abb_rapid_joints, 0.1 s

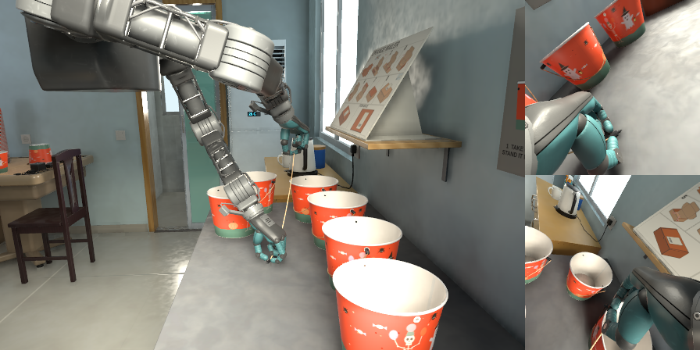R joints 71 -3 -97 84 43 -56 51, 433 237 269, 1 1 -100, 66 75 1, 0, tips 20 37 105, 19 53 107, 7 45 63, -10 43 56. L joints 14 31 -71 92 -8 -42 56, 366 60 -3, 0 1 -100, -90 43 0, 2, tips 18 -34 105, 19 -59 107, 6 -43 74, -10 -40 65. Torso joints 556. Base. Camera 439 -857 453, -9 97 -21, 100 9 -2
T_ROB_R: MoveAbsJ [70.7,-3.1,-97.0,84.1,42.5,-55.8,51.5], vmax, fine, tool0;
T_ROB_R: g_MoveTo 0.0;
T_ROB_R: Set_thumb [20.4,37.2,105.4];
T_ROB_R: Set_index [19.1,53.3,106.7];
T_ROB_R: Set_middle [6.9,45.3,62.9];
T_ROB_R: Set_ring [-10.0,43.2,56.0];
T_ROB_L: MoveAbsJ [13.9,31.4,-70.8,92.1,-7.6,-42.4,55.9], vmax, fine, tool0;
T_ROB_L: g_MoveTo 1.5;
T_ROB_L: Set_thumb [17.9,-34.5,105.1];
T_ROB_L: Set_index [18.6,-58.8,106.5];
T_ROB_L: Set_middle [6.2,-43.2,73.8];
T_ROB_L: Set_ring [-9.9,-40.4,65.4];
Set_torso [555.5];
Set_base [0.0,0.0,0.0];

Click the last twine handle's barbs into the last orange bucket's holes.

T_ROB_R: g_MoveTo 0.4;
T_ROB_R: Set_thumb [22.7,55.4,94.3];
T_ROB_R: Set_index [22.8,36.8,94.2];
T_ROB_R: Set_middle [6.9,45.4,63.0];
T_ROB_L: MoveAbsJ [14.1,30.9,-70.7,91.0,-7.5,-41.8,55.8], vmax, fine, tool0;
T_ROB_L: g_MoveTo 5.6;
T_ROB_L: Set_thumb [17.0,-32.1,106.4];
T_ROB_L: Set_index [17.6,-62.1,107.6];
T_ROB_L: Set_middle [6.1,-43.3,74.4];
T_ROB_L: Set_ring [-9.9,-40.2,65.6];
Set_base [0.0,-0.1,0.0];
